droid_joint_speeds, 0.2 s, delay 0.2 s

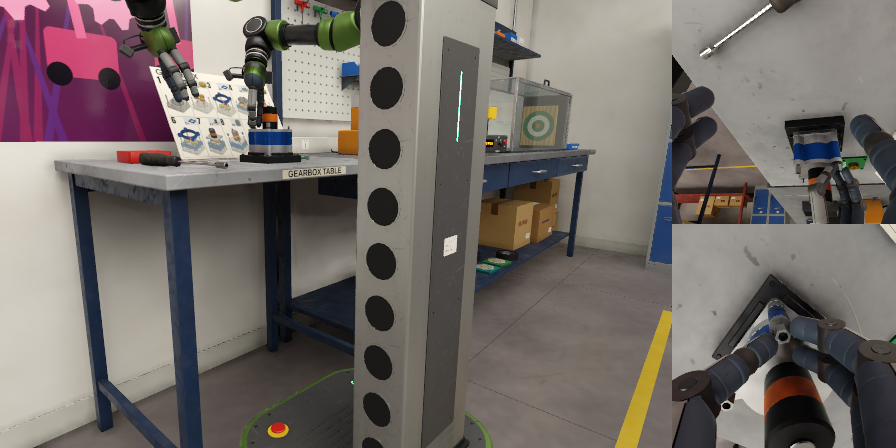R joints -19 5 89 33 -104 68, 452 -41 961, 14 -3 -99, 70 -70 11, 9, tips 0 -13 146, 12 13 147, -12 13 147. L joints 14 -16 114 36 -72 156, 400 188 1012, -10 -36 -93, 97 -26 0, 96, tips 0 57 146, 12 -56 146, -12 -56 146. Torso joints 834. Base. Camera -528 671 918, 67 -72 -20, -73 -68 1

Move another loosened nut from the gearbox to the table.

[0.00, 0.00, 0.00, 0.00, 0.00, 0.00, 1.00, 0.000, -0.008, -0.003, 0.000, 0.010, 0.001, 0.000, 0.008, -0.005, 0.00, 0.00, 0.00, 0.00, 0.00, 0.00, 0.24, 0.000, 0.000, 0.000, 0.000, 0.000, 0.000, 0.000, 0.000, 0.000, 0.000, 0.000, 0.000, 0.00]
